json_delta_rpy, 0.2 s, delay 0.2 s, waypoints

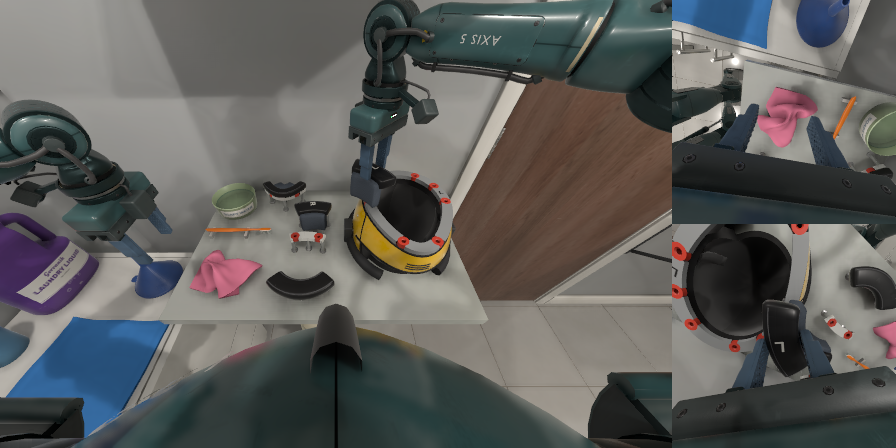R 498 -75 227, 0 0 -100, -74 68 0, 41. L 369 340 149, 0 0 -100, 100 0 0, 60. Base. Head 0 47. Camera 109 0 478, 68 0 -73, 0 -100 0

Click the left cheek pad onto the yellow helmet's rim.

{"right": {"position": {"x": 22.7, "y": -91.7, "z": -0.6}, "rotation": {"roll": -0.3, "pitch": 0.1, "yaw": -25.7}, "grip": 0.28}, "left": {"position": {"x": -0.1, "y": -0.3, "z": -0.1}, "rotation": {"roll": 0.0, "pitch": -0.1, "yaw": 0.1}}, "base": {"forward": -0.1, "left": -0.2, "turn_left": 0.0}, "head": {"pan": 0.0, "tilt": -0.1}}
